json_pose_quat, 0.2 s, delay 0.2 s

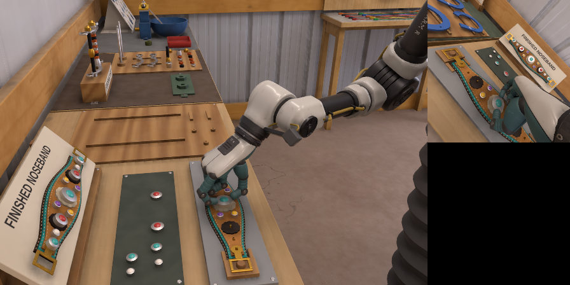R 396 -355 21, 4 0 -100, 99 -9 4, 17, tips 16 24 107, 18 68 108, 7 45 63, -10 43 56, -22 42 51. Base. Camera 749 207 498, -45 -77 -46, -86 51 0
{"arm": {"position": [0.396, -0.355, 0.021], "rotation": [0.013, 0.739, 0.673, 0.014], "gripper": 0.017, "thumb": [0.016, 0.024, 0.107], "index": [0.018, 0.068, 0.108], "middle": [0.007, 0.045, 0.063], "ring": [-0.010, 0.043, 0.056], "little": [-0.022, 0.042, 0.051]}, "base": [0.000, 0.000, 0.000]}

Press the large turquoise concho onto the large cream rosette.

{"arm": {"position": [0.393, -0.355, 0.003], "rotation": [0.012, 0.740, 0.673, 0.012], "gripper": 0.003, "thumb": [0.018, 0.047, 0.097], "index": [0.022, 0.045, 0.095], "middle": [0.007, 0.046, 0.063], "little": [-0.021, 0.041, 0.052]}}
